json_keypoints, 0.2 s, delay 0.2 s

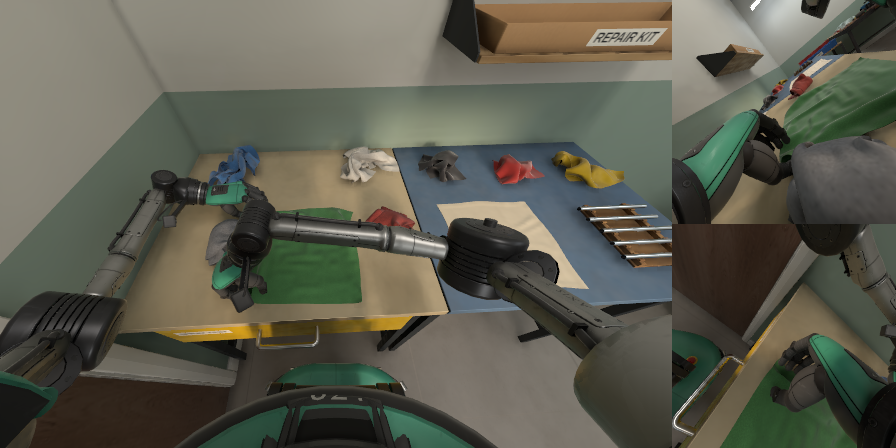R 308 185 822, 2 -19 -98, -9 98 -19, 35, tips 15 22 124, 21 72 125, 4 72 125, -13 72 122, -28 74 109. L 534 220 808, 6 -48 -88, -14 87 -48, 26, tips 15 -26 124, 21 -68 125, 4 -68 125, -13 -68 122, -28 -70 109. Base. Head 0 46. Camera 128 0 1299, 61 0 -79, 0 -100 0
{"right": {"points": [305.7, 207.1, 940.0, 310.3, 158.1, 827.2, 305.2, 211.5, 817.0], "thumb": [14.9, 22.1, 124.0], "index": [21.4, 71.8, 125.1], "middle": [4.0, 71.5, 125.1], "ring": [-12.7, 72.0, 121.7], "little": [-27.5, 74.1, 109.3]}, "left": {"points": [527.1, 277.6, 913.5, 531.2, 240.4, 797.1, 537.5, 200.2, 819.5], "thumb": [15.0, -26.1, 124.5], "index": [20.9, -67.6, 125.1], "middle": [4.0, -67.5, 124.9], "ring": [-12.5, -67.9, 121.5], "little": [-27.7, -69.9, 109.2]}, "base": [0.0, 0.0, 0.000], "head": [0.000, 0.803]}

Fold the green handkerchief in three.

{"right": {"points": [313.3, 192.4, 963.4, 313.7, 145.2, 849.1, 313.5, 204.1, 840.3], "thumb": [14.9, 19.7, 124.0], "index": [21.4, 74.3, 125.1], "middle": [4.0, 74.2, 125.1], "ring": [-12.7, 74.4, 121.7], "little": [-27.6, 76.7, 109.3]}, "left": {"points": [527.3, 276.8, 930.1, 530.5, 252.9, 809.6, 539.5, 205.1, 831.1], "thumb": [15.0, -22.1, 124.4], "index": [20.9, -70.7, 125.1], "middle": [4.0, -71.6, 124.9], "ring": [-12.5, -70.9, 121.5], "little": [-27.7, -72.9, 109.2]}, "base": [0.1, 0.0, 0.000]}
